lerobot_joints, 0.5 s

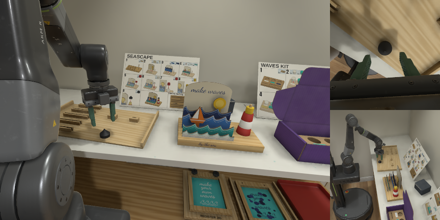R joints -18 23 108 0 48 155, 424 46 76, 0 0 -100, 67 -74 0, 60. Torso joints 442. Base. Camera -99 -218 377, 91 7 -41, 10 -99 5
{"j1.pos": -17.5, "j2.pos": 23.4, "j3.pos": 108.4, "j4.pos": -0.2, "j5.pos": 48.0, "j6.pos": 155.4, "grip.pos": 54, "t1.pos": 442.3, "forward.pos": 0.0, "left.pos": 0.0, "turn_left.pos": 0.0}

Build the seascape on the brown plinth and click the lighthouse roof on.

{"j1.pos": -17.6, "j2.pos": 30.4, "j3.pos": 110.9, "j4.pos": -0.2, "j5.pos": 38.6, "j6.pos": 155.4, "grip.pos": 54, "t1.pos": 442.4, "forward.pos": 0.0, "left.pos": 0.0, "turn_left.pos": 0.0}
